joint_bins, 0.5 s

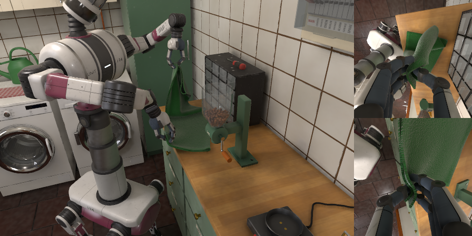R joints 90 -1 62 112 -126 -60 85, 360 116 947, 28 25 -93, 69 62 37, 3, tips 0 -11 146, 23 2 145, 0 9 148, -23 -2 145. L joints 124 114 85 132 -71 -115 -120, 224 456 1182, -2 -18 -98, 83 55 -11, 5, tips 0 7 143, 23 -6 144, 0 -15 147, -23 -8 145. Torso joints 338. Camera 920 -774 1640, -43 76 -49, 88 47 -6

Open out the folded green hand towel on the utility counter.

145 153 129 148 155 131 110 0 128 128 128 128 128 128 128 128 128 128 128 128 94 140 146 126 146 133 166 0 128 128 128 128 128 128 128 128 128 128 128 128 128
